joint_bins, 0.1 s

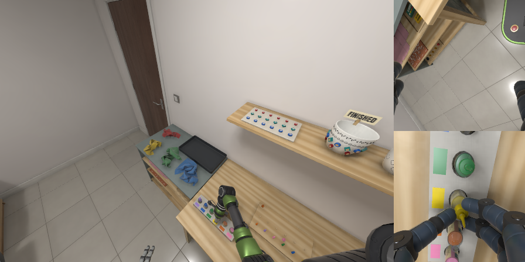R joints -5 1 77 22 -107 38, 407 -156 864, 6 -3 -100, 84 -53 7, 4, tips 0 -12 144, 12 11 146, -12 7 146. L joints -6 -56 137 0 -92 1, 166 212 1011, 48 -5 -88, -87 8 -48, 126, tips 0 75 145, 12 -74 147, -12 -74 147. Torso joints 829. Base. Camera 114 -3 1845, 76 -3 -65, -4 -100 0

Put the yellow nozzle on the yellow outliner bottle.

131 122 134 139 148 159 0 128 128 128 128 128 128 128 128 128 128 128 128 128 128 128 255 128 128 128 128 128 128 128 128 128 128 128 128 128
